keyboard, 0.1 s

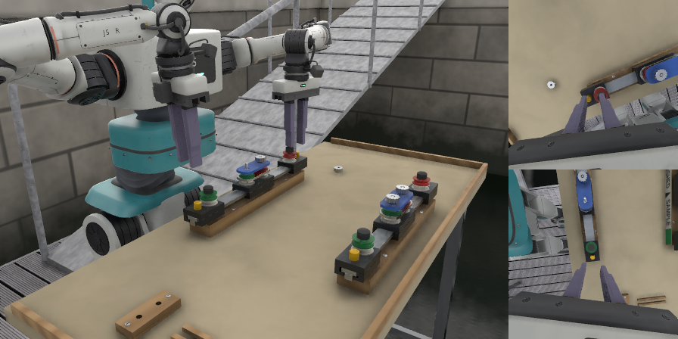R -132 284 845, 7 100 6, 63 0 -77, 34. L 107 348 1170, 0 100 0, -77 0 -63, 30. Base. Camera 463, 0 34 94, 100 1 0

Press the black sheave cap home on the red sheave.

L> d1 f4 x1
